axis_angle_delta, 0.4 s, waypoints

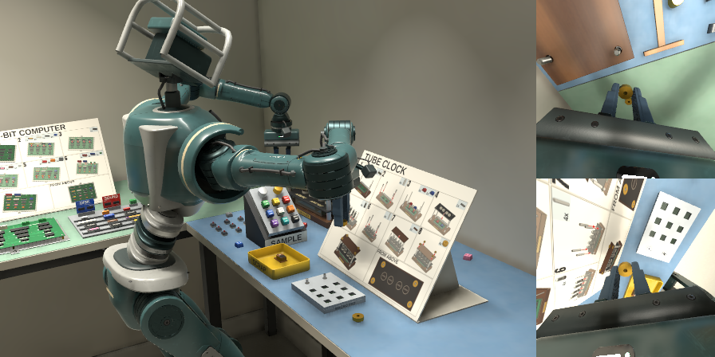R 319 -290 947, -1 -1 -100, -87 -49 1, 22. L 489 303 916, -1 1 -100, -85 53 1, 23. Base. Camera -531 -1579 1512, 44 85 -28, 88 -47 -5

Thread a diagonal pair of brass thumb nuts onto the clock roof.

right position: 5.8 10.5 4.5; rotation: 0.03 0.00 1.00 27.9; gripper: 1.4
left position: -0.9 -2.3 4.0; rotation: 0.01 -0.02 1.00 28.1; gripper: 1.4
base: 0.0 0.0 0.0
